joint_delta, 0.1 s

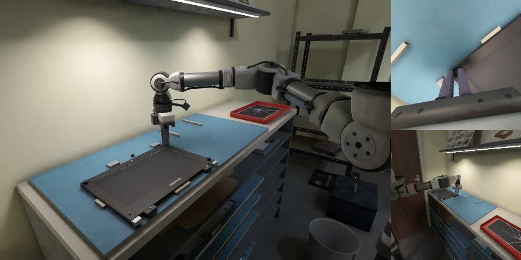R joints 45 103 -96 77 -76 87 156, 839 -64 42, 0 0 -100, -83 56 0, 11. Torso joints 576. Base. Camera 345 513 376, 49 -79 -36, -85 -52 -2

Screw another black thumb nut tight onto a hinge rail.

R497499499495501505488515 B500500500
